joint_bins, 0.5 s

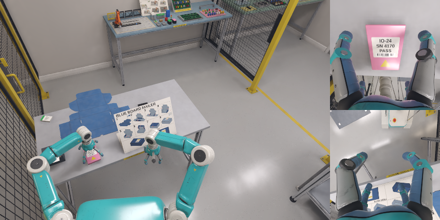R joints 141 59 -116 109 133 -72 13, 408 -170 1024, 1 0 -100, 71 71 1, 99, tips 0 -56 123, 56 0 123, 0 56 123, -56 0 123. L joints 94 56 -80 84 -79 88 26, 537 240 904, -1 0 -100, 93 -36 -1, 126, tips 0 85 116, 84 0 116, 0 -84 116, -85 0 115. Torso joints 336. Base. Camera -266 -123 2185, 67 -10 -74, -9 -99 5

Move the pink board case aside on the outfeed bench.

128 128 128 128 128 128 128 201 128 128 128 128 128 128 128 128 128 128 128 128 116 122 124 121 119 116 123 255 128 128 128 128 128 128 128 128 128 128 128 128 128 128 128 128
